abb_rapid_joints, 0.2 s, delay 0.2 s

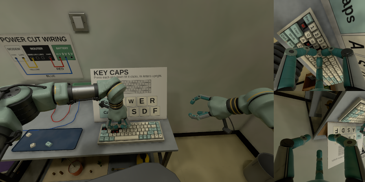R joints -14 59 40 134 109 -98 -7, 395 -406 130, 65 27 -71, 26 80 54, 56, tips 0 -36 147, 31 18 147, -31 18 146. L joints 93 7 -99 91 -117 97 41, 471 -40 41, 0 0 -100, 98 -22 0, 15, tips 0 14 132, 14 -8 133, -14 -8 133. Torso joints 264. Base. Camera 108 -27 534, 77 -22 -60, -28 -96 0
T_ROB_R: MoveAbsJ [-13.7,58.8,39.8,133.6,108.5,-98.4,-7.0], vmax, fine, tool0;
T_ROB_R: g_MoveTo 55.9;
T_ROB_R: Set_thumb [0.0,-36.0,146.6];
T_ROB_R: Set_index [31.2,18.1,146.5];
T_ROB_R: Set_middle [-31.0,18.0,146.3];
T_ROB_L: MoveAbsJ [92.8,6.8,-99.5,90.5,-116.8,97.1,41.0], vmax, fine, tool0;
T_ROB_L: g_MoveTo 14.8;
T_ROB_L: Set_thumb [0.0,14.3,132.2];
T_ROB_L: Set_index [13.9,-7.9,132.6];
T_ROB_L: Set_middle [-13.9,-7.8,132.8];
Set_torso [264.5];
Set_base [0.0,0.0,0.0];

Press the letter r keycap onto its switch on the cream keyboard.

T_ROB_R: g_MoveTo 55.7;
T_ROB_R: Set_index [31.1,18.0,146.5];
T_ROB_R: Set_middle [-31.0,18.1,146.2];
T_ROB_L: MoveAbsJ [91.8,6.8,-99.9,90.6,-117.7,96.2,41.8], vmax, fine, tool0;
T_ROB_L: g_MoveTo 0.0;
T_ROB_L: Set_thumb [0.0,13.8,131.7];
T_ROB_L: Set_index [11.9,-6.9,130.6];
T_ROB_L: Set_middle [-12.0,-6.8,130.8];
Set_base [0.1,0.1,0.0];
